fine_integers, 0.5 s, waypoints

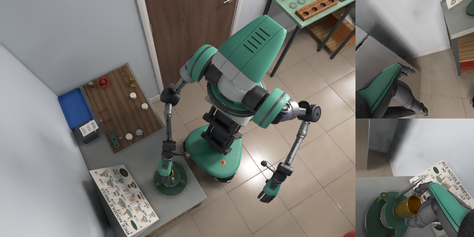R 523 -30 204, 1 -1 -100, 92 40 0, 64, tips 15 7 125, 24 86 125, 6 86 126, -10 40 66, -22 40 58. L 226 441 121, -1 -1 -100, -98 -18 2, 96, tips 15 12 123, 21 -101 126, 4 -106 126, -13 -107 122, -28 -104 102. Base. Camera 629 234 1609, -26 -29 -92, -66 75 -5
52286,-3018,20448,17123,26203,-105,6399,1509,714,12462,2411,8581,12542,628,8645,12552,-989,4025,6568,-2168,3951,5849,22569,44119,12069,24018,-20030,-103,9600,1504,1186,12307,2117,-10113,12567,362,-10603,12574,-1263,-10717,12188,-2790,-10410,10237,0,0,0

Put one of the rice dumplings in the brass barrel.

52281,-3008,22763,17123,26202,-105,5895,1510,1114,12462,2411,8381,12542,628,8445,12552,-990,4018,6514,-2164,3952,5838,22554,44101,12084,24020,-20031,-102,9600,1497,1200,12346,2133,-10488,12465,367,-10621,12571,-1258,-10715,12191,-2784,-10438,10248,1,6,3
